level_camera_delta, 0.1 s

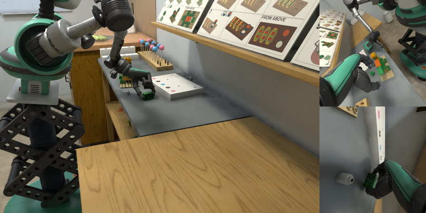R -58 426 1097, 37 71 -60, 86 -1 52, 26, tips 15 17 124, 15 73 125, 6 44 66, -10 40 59, -21 40 54. L -229 209 1453, 0 100 0, -31 0 95, 51, tips 15 -14 124, 24 -80 125, 6 -80 125, -10 -40 66, -21 -39 60. Base. Camera 1267, -1 40 91, 100 1 0

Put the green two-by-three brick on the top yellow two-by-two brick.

R500500500500500500485t503539487i506462485m500500497r500501498l500501498 L500500500500500500501t500500500i500500500m500500500l500500500 B500500500
